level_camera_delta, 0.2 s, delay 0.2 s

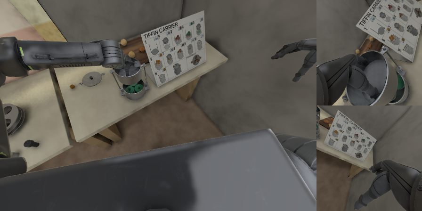R 411 278 282, 0 100 0, -17 0 98, 81, tips 13 -11 103, 18 89 104, 3 90 105, -11 90 102, -24 88 86. L -144 434 410, -1 100 0, 4 0 -100, 81, tips 10 7 104, 19 -99 100, 3 -99 105, -8 -34 56, -18 -33 50. Base. Camera 614, 0 89 46, 100 0 0

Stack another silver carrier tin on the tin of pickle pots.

R500500500500500500500 L501508500t502522489i501494496m498484491r500500499l500500500 B500500500
